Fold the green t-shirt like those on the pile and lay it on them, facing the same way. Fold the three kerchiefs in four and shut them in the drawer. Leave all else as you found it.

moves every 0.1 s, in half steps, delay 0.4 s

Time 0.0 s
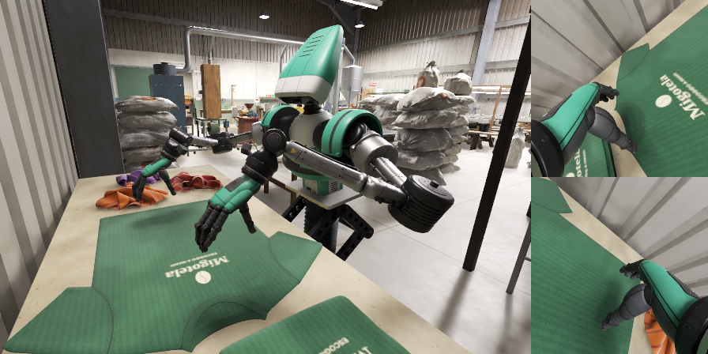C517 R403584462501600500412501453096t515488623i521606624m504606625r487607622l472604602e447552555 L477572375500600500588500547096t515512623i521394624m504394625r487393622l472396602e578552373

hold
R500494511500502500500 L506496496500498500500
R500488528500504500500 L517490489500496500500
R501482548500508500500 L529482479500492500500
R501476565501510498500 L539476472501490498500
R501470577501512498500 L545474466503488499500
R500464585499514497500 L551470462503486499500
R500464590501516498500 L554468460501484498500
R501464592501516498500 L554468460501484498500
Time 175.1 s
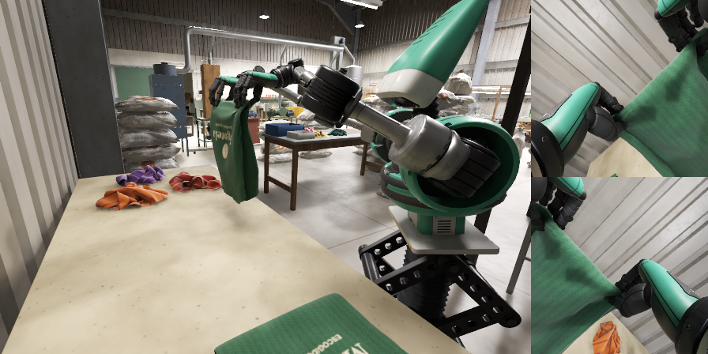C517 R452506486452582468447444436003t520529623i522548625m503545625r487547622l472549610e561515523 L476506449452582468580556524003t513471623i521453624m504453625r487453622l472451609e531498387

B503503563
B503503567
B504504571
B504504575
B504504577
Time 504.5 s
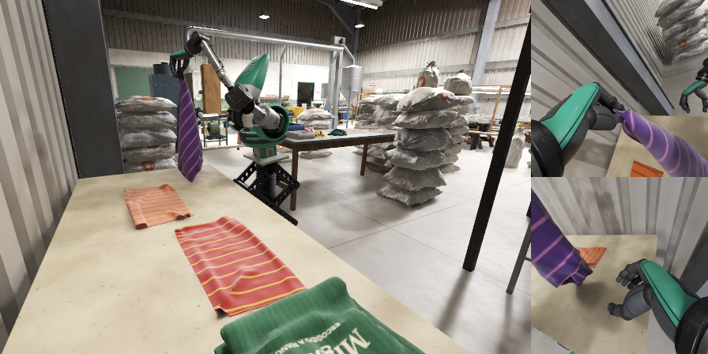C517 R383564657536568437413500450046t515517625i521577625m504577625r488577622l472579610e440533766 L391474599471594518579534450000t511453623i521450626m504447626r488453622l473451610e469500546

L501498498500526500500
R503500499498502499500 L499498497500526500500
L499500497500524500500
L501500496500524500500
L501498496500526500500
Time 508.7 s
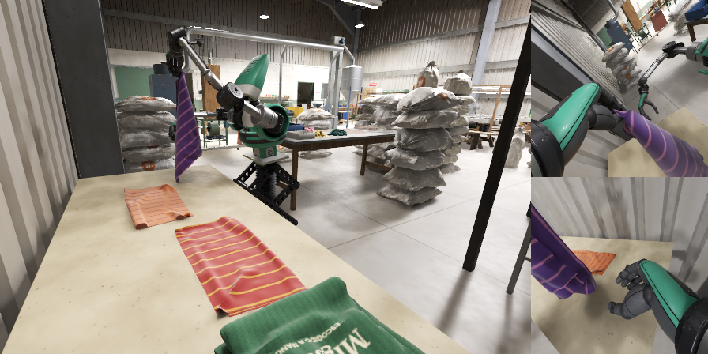C517 R371558646549565442423500436041t515519625i521574625m504575625r488575622l472577610e418531756 L392473598487594532537534414000t510453622i521450625m504446627r488453622l473451610e458499558

R489492449498482499500e455490449
R493494450498482499500
R495494456498484499500
R497498463501488498500
R500498472501492498500
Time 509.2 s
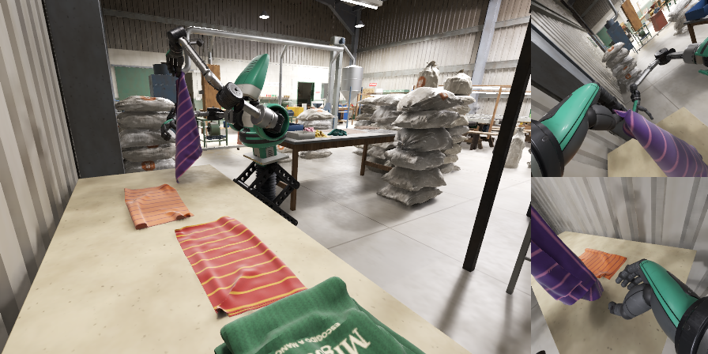C517 R365555633561563451437500422041t515519625i521574625m504575625r488575622l472576610e401529741 L392473598487594532537534414000t510453622i521450625m504446627r488453622l473451610e458499558

R501498485
hold
hold
hold
hold
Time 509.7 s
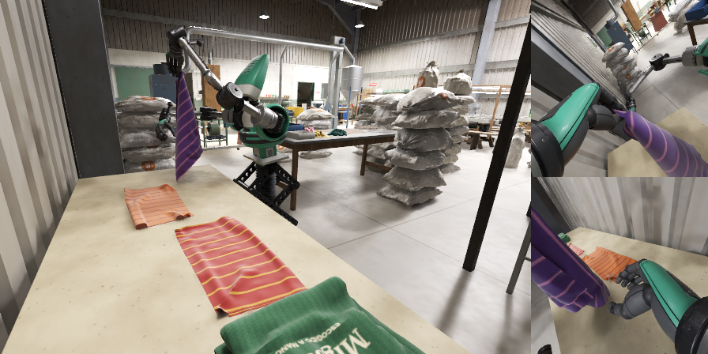C517 R364554623567561459447501415041t515519625i521574625m504575625r488575622l472576610e395529731 L392473598487594532537535414000t510453622i521450625m504446627r488453622l473451610e458499558

hold
hold
hold
hold
hold
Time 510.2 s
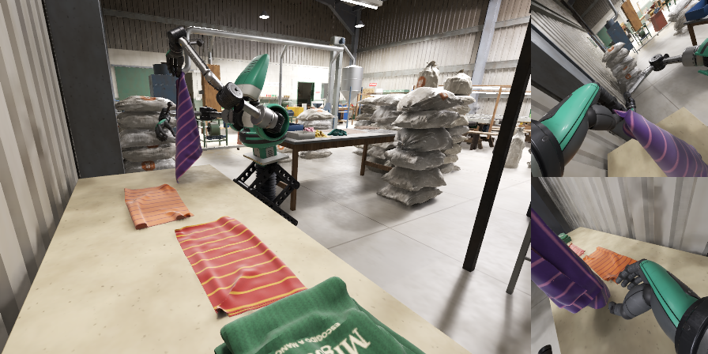C517 R364554623567561458447501415041t515519625i521574625m504575625r488575622l472576610e395529731 L392473598487594532537535414000t510453622i521450625m504446627r488453622l473451610e458499558

R499500497499498502500t500501500m500499500r500499500l500501500
R495500492501494503500t500503500i500499500l500499500
R489500485500490504500t501508499i500496500m500498500
R484502475502486507500t500501500i500499500m500499500
R482504469503482508500t500498500
R480504467505478510500
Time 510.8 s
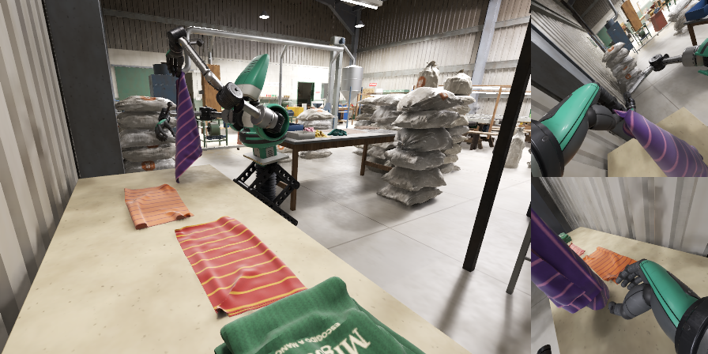C517 R363554623567562460448500414039t515520625i521574625m504574625r488574622l472577610e394529730 L392473598487594532537535414000t510453622i521450625m504446627r488453622l473451610e458499558

R483504466504476512500
R487504465504474512500
R493506467504474512500
R499506470504474512500
R502506473504474512500
